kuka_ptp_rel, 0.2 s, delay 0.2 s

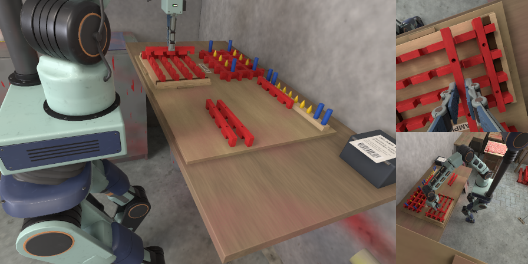R joints -48 38 9 85 -8 57 -117, 357 454 958, 1 -1 -100, 5 100 -1, 13. Torso joints 362. Base. Camera 64 -506 1273, 35 73 -59, 93 -36 10

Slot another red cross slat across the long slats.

PTP_REL {A1 -1.00, A2 -0.05, A3 -1.34, A4 0.37, A5 0.93, A6 -0.49, A7 -0.51}
GRIP(0.4)
